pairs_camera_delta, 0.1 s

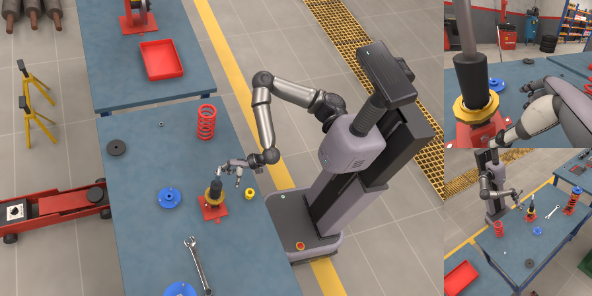R 17 123 1381, -49 83 27, -82 -54 17, 60, tips 13 -10 103, 13 89 104, 5 37 63, -9 34 55. Base. Camera 1349, 9 -54 -83

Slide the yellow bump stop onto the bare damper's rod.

position x=+3 y=+1 z=+4 rotation rx=-0.5 ry=-0.5 rz=-0.9 grip=-18 thumb thumb_x=+0 thumb_y=+12 thumb_z=+1 index index_x=+0 index_y=-12 index_z=+1 middle middle_x=+0 middle_y=+0 middle_z=+0 ring ring_x=+0 ring_y=+0 ring_z=+0 | base forward=+0 left=+0 turn_left=+0.0
